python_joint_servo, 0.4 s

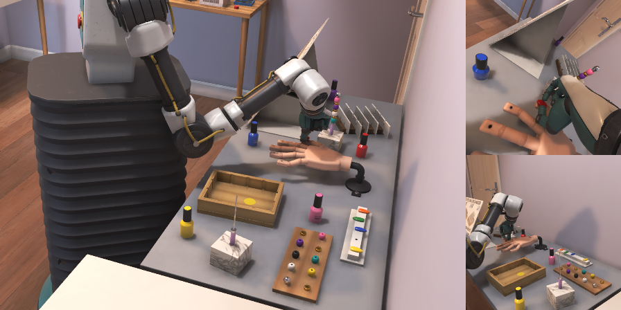R joints 20 3 109 32 -98 -40, 487 -156 65, 1 1 -100, 61 80 2, 4, tips 18 33 107, 19 59 108, 6 44 64, -10 41 58, -21 41 52. Torso joints 295. Camera -132 -1349 761, 28 82 -50, 96 -28 7
arm.servo_j([0.353, 0.053, 1.907, 0.567, -1.711, -0.706])
arm.gripper.move(0.004)
arm.move_thumb(0.018, 0.033, 0.107)
arm.move_index(0.019, 0.059, 0.108)
arm.move_middle(0.006, 0.044, 0.064)
arm.move_ring(-0.010, 0.041, 0.058)
arm.move_little(-0.021, 0.041, 0.052)
torso.move(0.295)

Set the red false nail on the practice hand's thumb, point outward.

arm.servo_j([0.389, -0.006, 1.858, 0.446, -1.775, -0.740])
arm.gripper.move(0.000)
arm.move_thumb(0.018, 0.036, 0.104)
arm.move_index(0.019, 0.054, 0.106)
arm.move_ring(-0.010, 0.042, 0.057)
